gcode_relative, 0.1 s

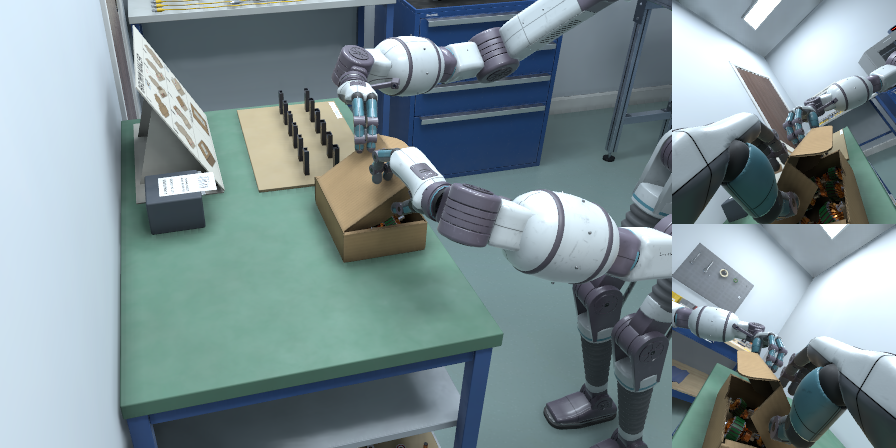R 716 -114 1010, 17 66 -73, 21 70 68, 44, tips 23 26 153, 33 91 155, 9 90 155. L 720 66 1009, 17 -66 -73, -21 70 -68, 43, tips 22 -26 153, 33 -89 154, 9 -90 154. Base. Camera 1107 1102 1656, -22 -81 -55, -96 26 0

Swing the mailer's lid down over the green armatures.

T1 G91 G1 X-1.3 Y-1.4 Z1.1 A-2.7 B3.1 C-1.3 S39.2
T1 M100 (index) 1.2 -0.6 -0.7
T2 G91 G1 X-1.8 Y1.4 Z1.7 A2.4 B2.7 C1.5 S40.4
T2 M100 (index) 0.0 -1.0 0.0
